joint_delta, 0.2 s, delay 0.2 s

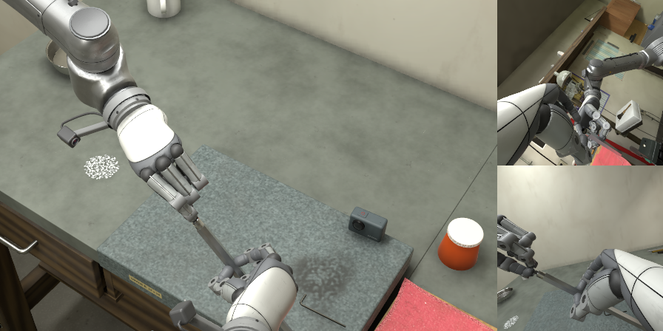R joints 65 54 -21 99 107 -63 39, 662 -118 286, -26 76 -59, 86 46 21, 0, tips 18 41 123, 19 62 124, 7 49 67, -11 46 60. L joints 146 51 -121 96 -135 -14 -106, 617 -75 352, 51 -46 -73, -7 82 -57, 13, tips 16 -30 122, 18 -72 123, 7 -47 80, -11 -43 71. Torso joints 633. Camera 565 -689 1092, 14 67 -73, 98 -18 2

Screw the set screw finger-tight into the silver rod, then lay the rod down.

R500500500499500499499500t497530482i505474483m500500500r500500500 L378553737602579933661501t499501500i500500500m500500500r500500500
